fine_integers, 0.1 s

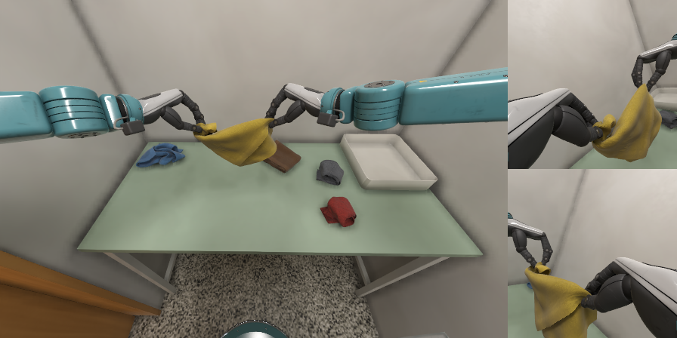R 549 -88 1121, 26 57 -78, 84 26 47, 1, tips 15 38 126, 22 54 126, 6 53 126. L 554 95 1113, 22 -54 -81, -83 33 -44, 2, tips 15 -38 124, 17 -57 125, 4 -55 124. Base. Head -5 46. Camera 148 -7 1365, 69 -6 -72, -9 -100 0
54852,-8760,112143,-15603,-24180,-9913,52,1521,3763,12561,2166,5358,12630,603,5272,12634,55412,9501,111312,15016,-24772,9222,215,1472,-3839,12413,1657,-5655,12474,426,-5452,12425,0,0,0,-875,8029

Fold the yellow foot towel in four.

54840,-8759,112130,-15587,-24205,-9959,0,1951,7476,10767,1892,2984,11423,507,3887,11853,55409,9498,111320,15026,-24781,9203,0,1871,-6639,11113,1957,-3755,11674,426,-4752,12125,14,-7,0,-873,8030
